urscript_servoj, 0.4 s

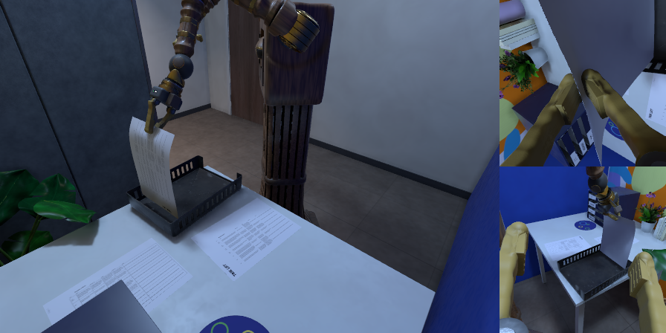R joints 126 29 19 92 48 -79 58, 461 -106 1237, -22 97 -7, 95 20 -22, 100. L joints 124 -11 -30 112 -9 14 148, 501 452 1060, 43 49 -76, -50 -58 -65, 1. Torso joints 538. Camera 242 1191 1386, -4 -85 -53, -100 4 1
servoj([2.1971, 0.5008, 0.3294, 1.6066, 0.8397, -1.3723, 1.0096]) # right
rq_move(0) # right
servoj([2.1635, -0.1944, -0.5293, 1.9612, -0.1585, 0.2431, 2.5796]) # left
rq_move(251) # left
set_torso([0.538])

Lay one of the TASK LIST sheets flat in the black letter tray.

servoj([2.1971, 0.5001, 0.3300, 1.6049, 0.8401, -1.3736, 1.0115]) # right
servoj([1.9241, -0.3613, -0.4248, 2.0807, 0.3764, 0.5520, 2.3578]) # left
rq_move(255) # left
